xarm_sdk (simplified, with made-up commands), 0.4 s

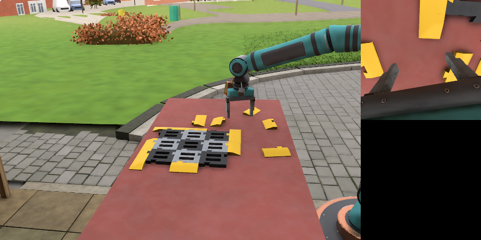R 627 -166 863, 0 0 -100, 93 38 0, 97. Base. Camera 468 1278 1407, 27 -89 -37, -96 -28 -4
arm.set_servo_cartesian([626.5, -165.6, 862.9, 180.0, -0.2, 112.3])
arm.set_gripper_position(751)
base.move(0.0, 0.0, 0.0)

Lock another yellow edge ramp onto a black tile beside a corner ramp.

arm.set_servo_cartesian([609.2, -299.3, 860.1, 180.2, 0.1, 141.2])
arm.set_gripper_position(850)
